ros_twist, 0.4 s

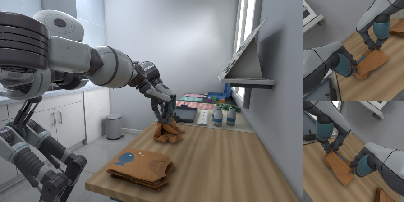R 745 -72 110, 6 6 -100, 98 17 7, 0, tips 14 49 153, 31 62 155, 5 66 155. L 760 51 111, 4 -7 -100, -91 41 -7, 0, tips 23 -44 154, 33 -63 155, 6 -59 154. Base. Camera 816 -886 358, -15 97 -19, 99 15 1

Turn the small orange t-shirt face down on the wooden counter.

right_twist: {linear: {x: -0.102, y: 0.012, z: -0.084}, angular: {x: -0.05, y: -0.37, z: -0.01}}
right_gripper: {position: 0.000}
right_thumb: {thumb_x: 0.002, thumb_y: 0.013, thumb_z: -0.007}
right_index: {index_x: 0.001, index_y: -0.005, index_z: -0.003}
right_middle: {middle_x: 0.000, middle_y: -0.005, middle_z: -0.002}
left_twist: {linear: {x: -0.102, y: 0.015, z: -0.081}, angular: {x: -0.04, y: -0.36, z: -0.01}}
left_gripper: {position: 0.000}
left_thumb: {thumb_x: 0.001, thumb_y: -0.015, thumb_z: -0.010}
left_index: {index_x: -0.002, index_y: 0.011, index_z: -0.005}
left_middle: {middle_x: 0.001, middle_y: 0.005, middle_z: -0.003}
cmd_vel: {linear: {x: 0.000, y: 0.000}, angular: {z: 0.000}}
